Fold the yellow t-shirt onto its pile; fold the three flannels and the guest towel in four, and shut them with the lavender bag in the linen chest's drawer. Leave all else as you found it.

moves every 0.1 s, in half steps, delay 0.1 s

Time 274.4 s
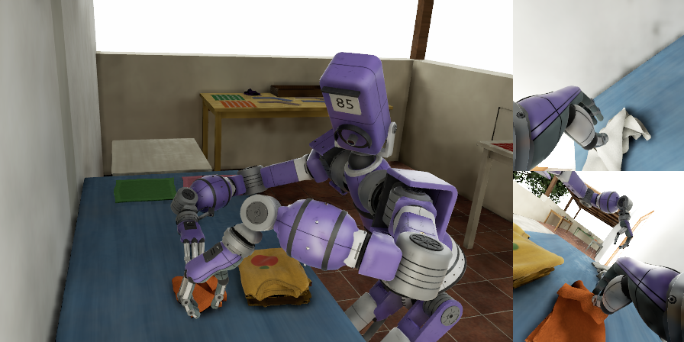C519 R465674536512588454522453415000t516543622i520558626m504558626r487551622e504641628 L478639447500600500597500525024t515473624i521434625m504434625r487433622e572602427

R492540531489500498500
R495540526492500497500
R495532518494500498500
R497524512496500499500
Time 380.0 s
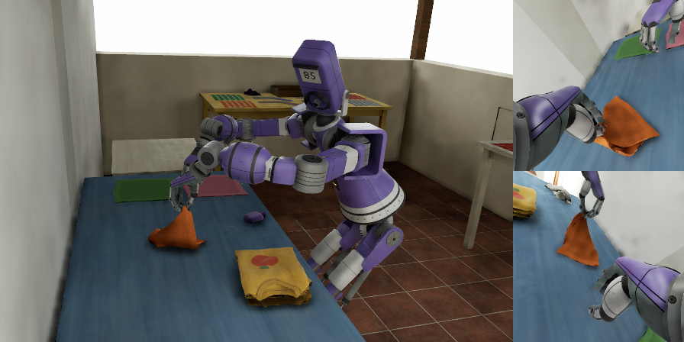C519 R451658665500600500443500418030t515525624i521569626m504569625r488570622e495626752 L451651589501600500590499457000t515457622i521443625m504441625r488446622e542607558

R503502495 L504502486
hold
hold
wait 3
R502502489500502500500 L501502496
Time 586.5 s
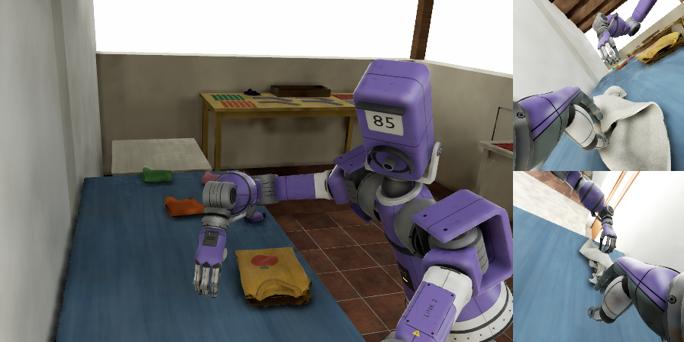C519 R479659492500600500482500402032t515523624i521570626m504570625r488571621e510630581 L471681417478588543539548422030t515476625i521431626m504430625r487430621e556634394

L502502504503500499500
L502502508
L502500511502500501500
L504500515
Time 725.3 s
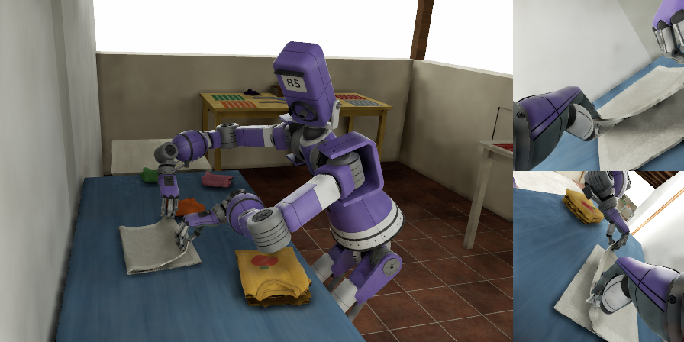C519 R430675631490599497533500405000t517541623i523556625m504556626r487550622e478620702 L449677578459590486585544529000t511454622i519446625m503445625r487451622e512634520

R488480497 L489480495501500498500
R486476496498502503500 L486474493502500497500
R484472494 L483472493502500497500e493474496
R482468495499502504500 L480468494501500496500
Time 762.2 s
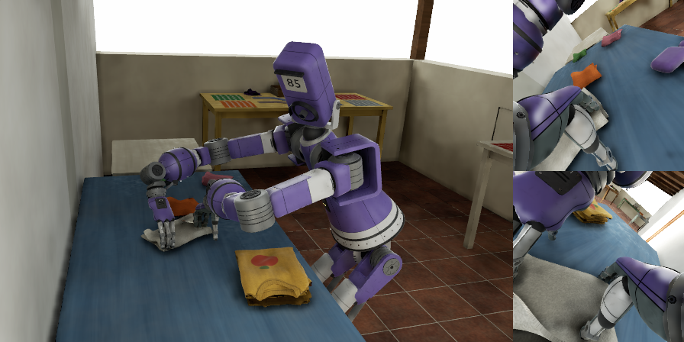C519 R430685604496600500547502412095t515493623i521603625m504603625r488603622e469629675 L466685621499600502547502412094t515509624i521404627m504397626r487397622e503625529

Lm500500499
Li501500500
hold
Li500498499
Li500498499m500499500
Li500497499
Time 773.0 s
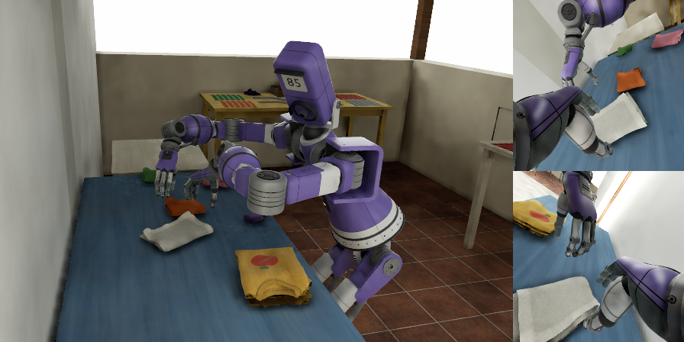C519 R430650631497600491488491401069t515505624i521589625m504589625r488590622e483615711 L463649603492600505582510443067t515491625i521410626m504409625r488409622e511606515

R505482565496530499500t500502500i500497500m500498500r500498500e547486555 L513484451503480502500t500496500i500503500m500503500r500504500e536490464
R506484571496532499500t500506500i500496500m500498500r500497500e553482554 L514488450501480503500t501485499i500510500m500508500e535490468
R506488571496530499500t501515499i500490500m500494500r500497500 L513490448501480503500t500501500i500503500m500502500
R504494570497530498500t500502500i500498500m500499500 L513494448501482503500t500502500m500501500r500502500
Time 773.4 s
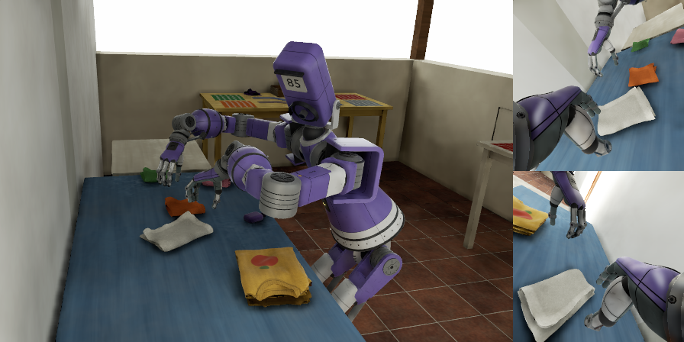C519 R432647645495599489466487407057t515513624i521583625m504586625r488587622e495612722 L465647592489599505589513456051t516482624i521418626m504415625r488413622e519605508

R503496564497528498500t500496500i500501500m500499500r500498500 L512496453499484502500t499509500i500498500m500501500r500502500
R505498551497522501500 L508498462500486500500
R503500538498516499500t500496500 L506498473500490500500
R501500520 L504500486
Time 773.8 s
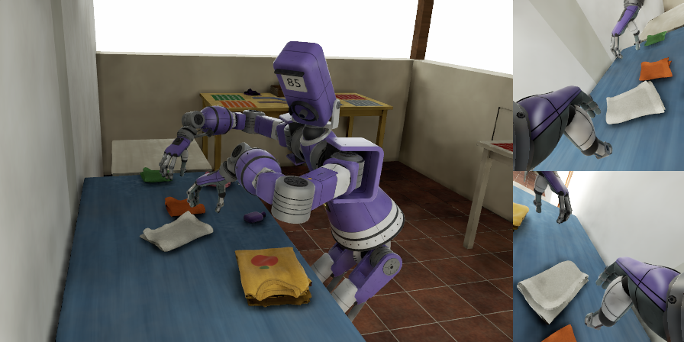C519 R433646656493599488451486414060t515510625i521584625m504585625r488585622e504610728 L467646584487599504593514465060t515491625i521416626m504415625r488415622e525605503

R498500506500502500500 L501500496500498500500
hold
R500500500
hold
hold
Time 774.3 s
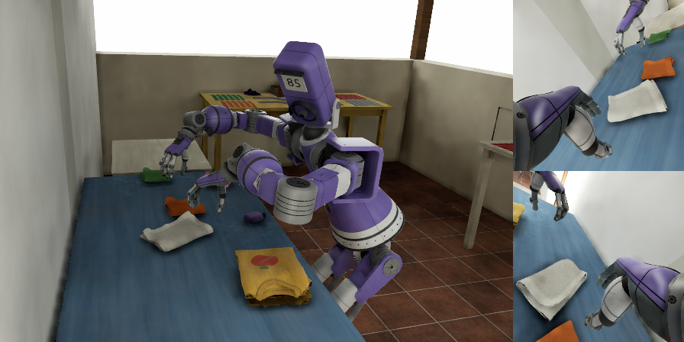C519 R432646657493599488450486414060t515509624i521584625m504585625r488585622e504610729 L467646584487599504593514466060t515491624i521416626m504416625r488415622e525605503

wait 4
B500499500
B499497500
B498495500
B498493500
B498492500
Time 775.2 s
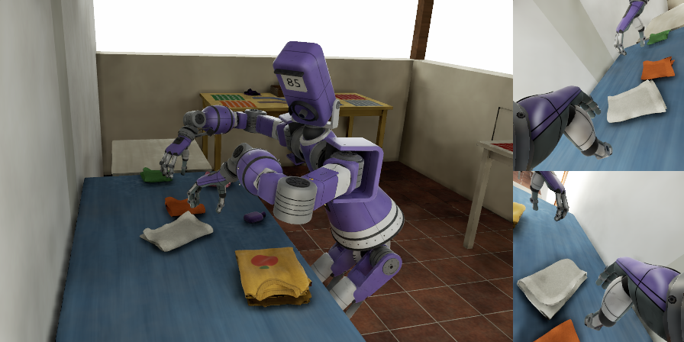C519 R432646658493599488450486414060t515509624i521584625m504585625r488585622e504610730 L467646585487599504593514466060t515491624i521416626m504416625r488415622e525605504

L500500500 B497491500
B497489500
B496488500
B496486501
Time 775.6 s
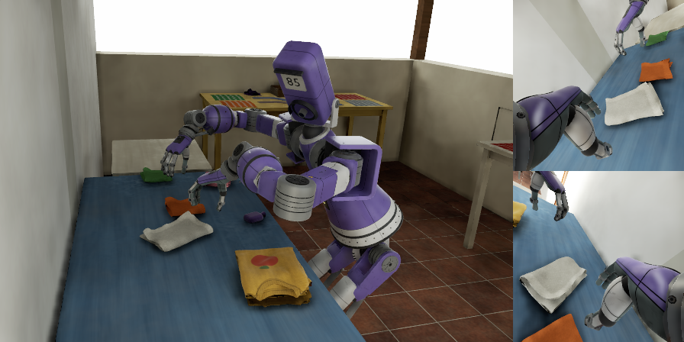C519 R433646663493599488450486414060t515509624i521584625m504585625r488585622e504610735 L468646589487599504593514466060t515491624i521416626m504416625r488415622e526605509

B495484501
B495483500
B494482500
B494481500
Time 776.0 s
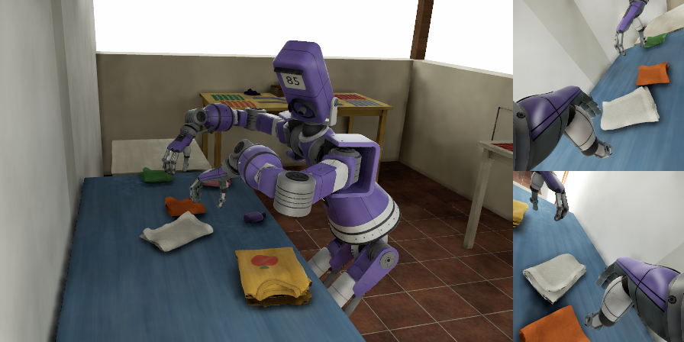C519 R433646669493599488450486414060t515509624i521584625m504585625r488585622e504610741 L468646595487599504593514466060t515491624i521416626m504416625r488415622e526605515

B494479501
B494477500
B493476500
B492475500
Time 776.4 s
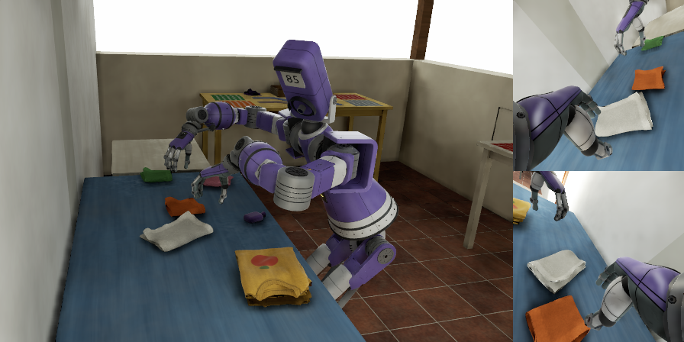C519 R433646679493599488450486414060t515509624i521584625m504585625r488585622e505610752 L468646606487599504593514466060t515491624i521416626m504416625r488415622e526605526

B492473501
B492472501
B491471501
B491471500
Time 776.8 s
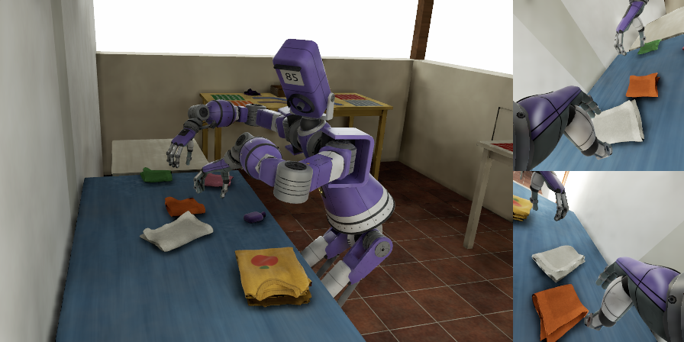C519 R433646691493599488451486414060t515509624i521584625m504585625r488585622e505610765 L468646618487599504593514466060t515491624i521416626m504416625r488415622e527605539

B491469500
B490468501
B490467501
B490466501
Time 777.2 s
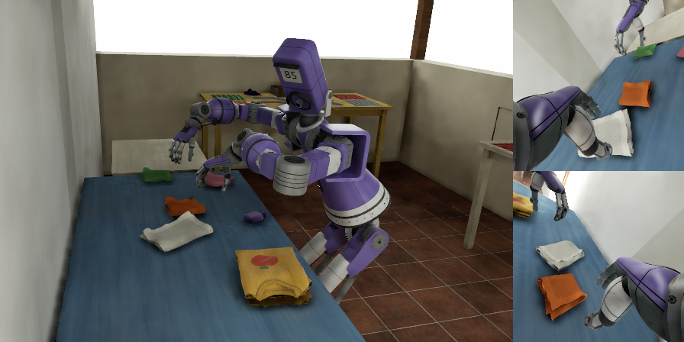C519 R433647705493599488451486414060t515509624i521584625m504585625r488585622e505610778 L469646631487599504593513466060t515491624i521416626m504416625r488415622e528605553

B490465500
B489464500
B488462501
B489463501
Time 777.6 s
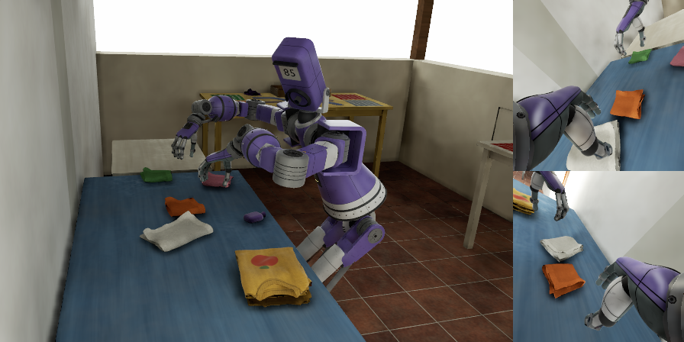C519 R434646720493599488451486414060t515509624i521584625m504585625r488585622e505610794 L469646647487599504593514466060t515491624i521416626m504416625r488415622e528605569

B489462501
B488461500
B488460501
B488459501
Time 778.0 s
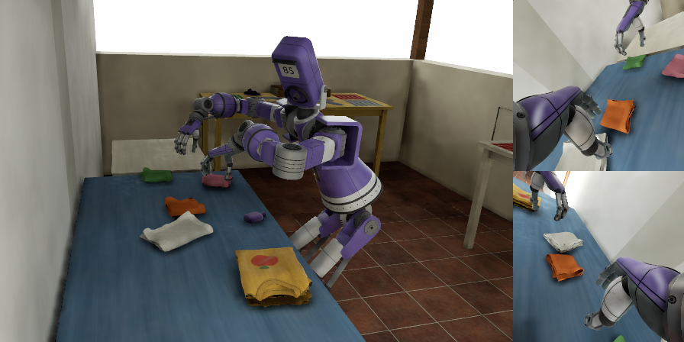C519 R434647737493599488451486414060t515509624i521584625m504585625r488585622e505610811 L470646663487599504593513467060t515491624i521416626m504416625r488415622e529605585

B488459501
B488460500
B488459500
B487458501
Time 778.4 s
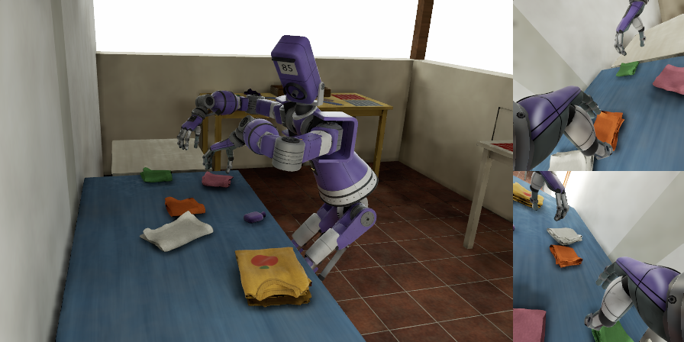C519 R434646755493599488451486414060t515509624i521584625m504585625r488585622e505610829 L470646681487599504593514467060t515491624i521416626m504416625r488415622e529605604

B487458501
B487458501
B487458501
B487457501
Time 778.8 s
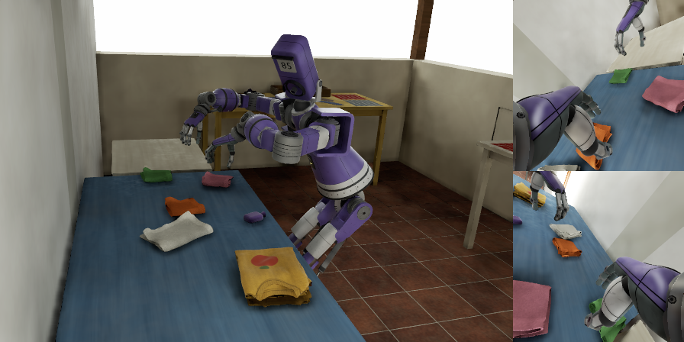C519 R435646771493599488451486414060t515509624i521584625m504585625r488585622e506610843 L471646698487599504593514467060t515491624i521416626m504416625r488415622e530605617

B487457501
B487457500
B488458500
B488458501
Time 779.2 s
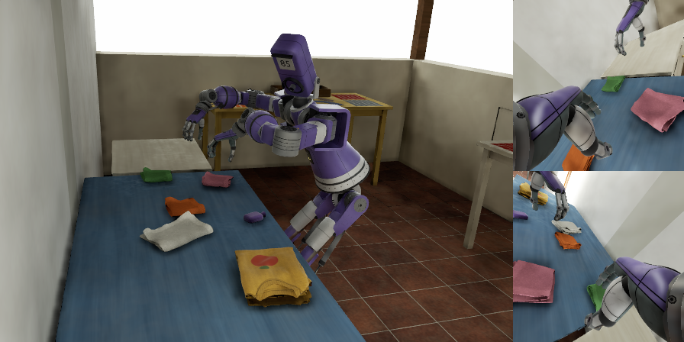C519 R435646792493599488452486414060t515509624i521584625m504585625r488585622e506610867 L471646719487599504594514467060t515491624i521416626m504416625r488415622e530605641

B488458501
B487459501
B487459501
B488459501
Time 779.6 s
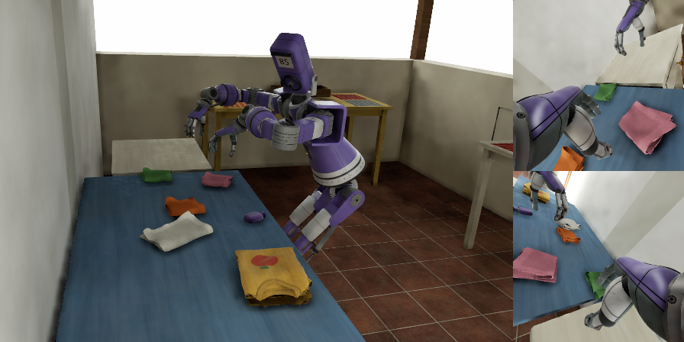C519 R435647808493599488452486414060t515509624i521584625m504585625r488585622e506610881 L471646735487599504594513467060t515491624i521416626m504416625r488415622e531605655

B488460500
B488460500
B488461501
B488461501
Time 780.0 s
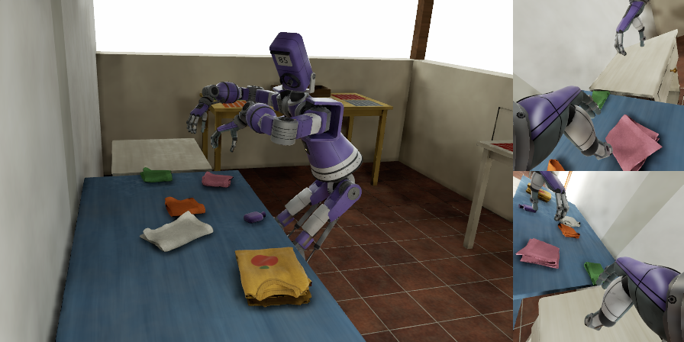C519 R435646827493599488452486413060t515509624i521584625m504585625r488585622e506610902 L472646755487599504594514468060t515491624i521416626m504416625r488415622e531605677

B489461501
B489462501
B489463501
B489464500
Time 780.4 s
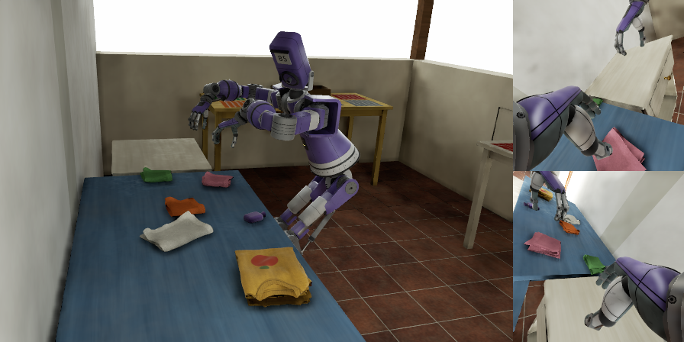C519 R435646844494599488452486413060t515509624i521584625m504585625r488585622e505610919 L472646771487599504594514468060t515491624i521416626m504416625r488415622e532605694

B490466500
B490466501
B490467501
B490468500
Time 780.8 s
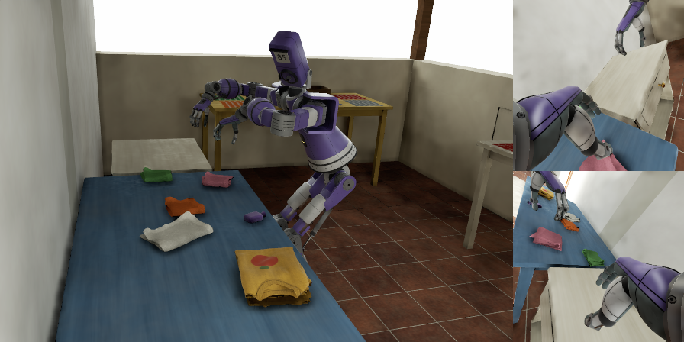C519 R435646859494599488452486413060t515509624i521584625m504585625r488585622e505610934 L472646786487599504594514468060t515491624i521416626m504416625r488415622e532605709

B491469500
B491470501
B491472501
B491473500
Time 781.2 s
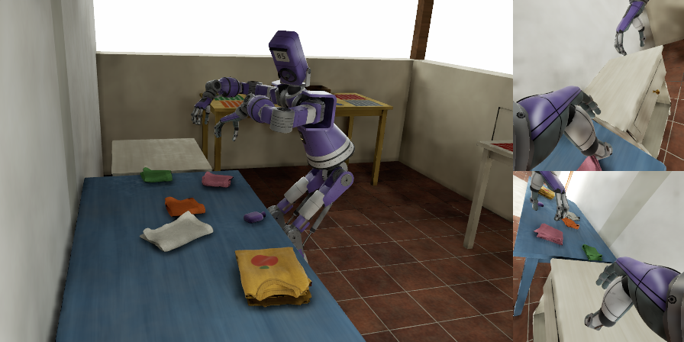C519 R435646872494599488453486413060t515509624i521584625m504585625r488585622e505610947 L472646800487599504594514468060t515491624i521416626m504416625r488415622e532605722

B492474500
B493475501
B494477501
B494478500
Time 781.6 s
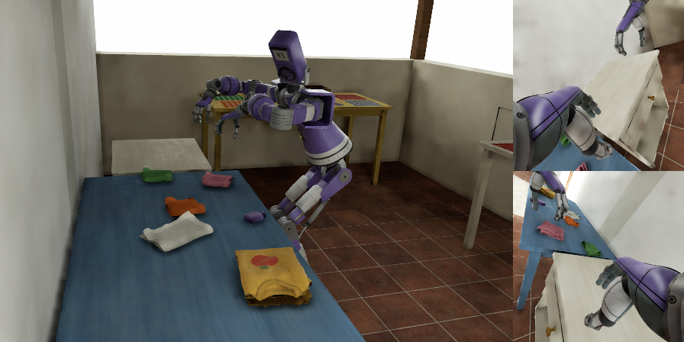C519 R436646882493599487453486413060t515509624i521584625m504585625r488585622e505610956 L473646810487599504594514468060t515491624i521416626m504416625r488415622e533605730

B494480500
B494481500
B494482500
B495484500
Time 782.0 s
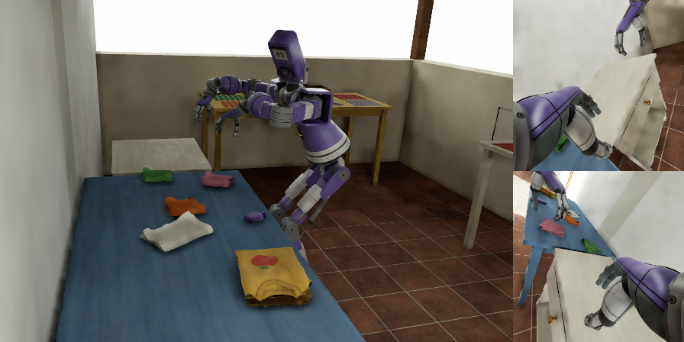C519 R435646892494599487453486413060t515509624i521584625m504585625r488585622e505610967 L472646820487599504594514468060t515491624i521416626m504416625r488415622e533605742

B496485501
B496486501
B496488500
B497490500
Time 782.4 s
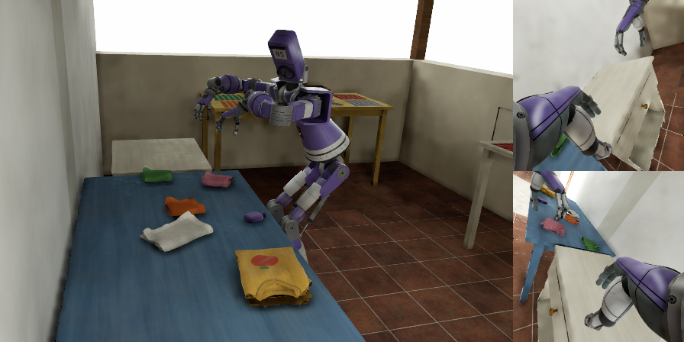C519 R435646899494599487453486413060t515509624i521584625m504585625r488585622e505610973 L472646826487599504594513469060t515491624i521416626m504416625r488415622e533605748

B497491500
B498493500
B498495500
B499496500
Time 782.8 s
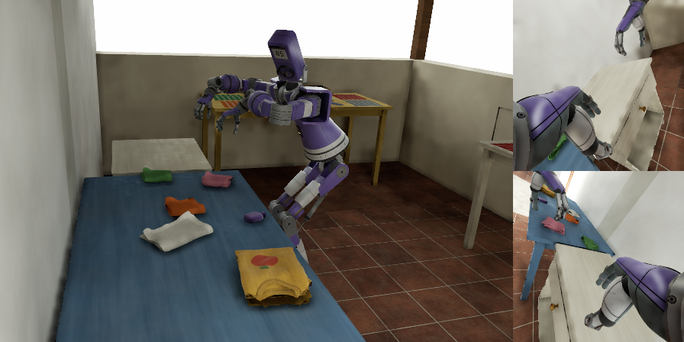C519 R435646902494599487453486413060t515509624i521584625m504585625r488585622e505610976 L473646830487599504594514469060t515491624i521416626m504416625r488415622e533605750

hold
hold
hold
hold
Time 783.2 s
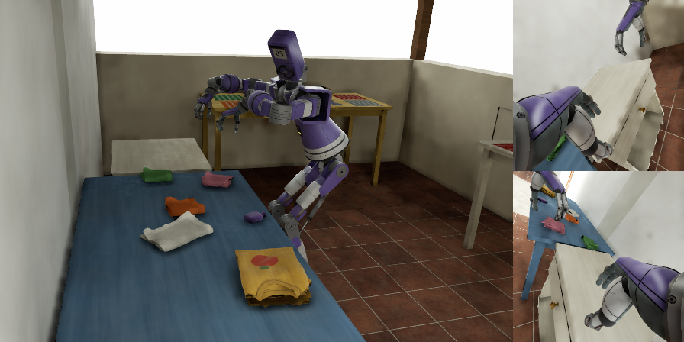C519 R435646903494599487453486413060t515509624i521584625m504585625r488585622e505610977 L472646831487599504594514469060t515491624i521416626m504416625r488415622e533605751

hold
hold
R507506497502498504500t500505500i500495500m500495500r499495500
R514512493506496506500
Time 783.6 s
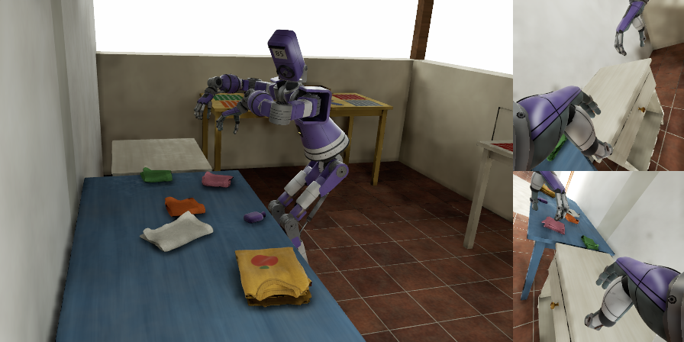C519 R436647903493599488453486413058t515510625i521583625m504584625r488584622e505610977 L472646831487599504594514469060t515491624i521416626m504416625r488415622e533605751

R523520491508494510500t500505500i500495500m500495500r500495500
R528526490510492514500t500500499i500499500m500499500r500496500
R534532489512492518500t500509499i500495499m500497499
R536534486513492521500t500501500i500498500m500498500
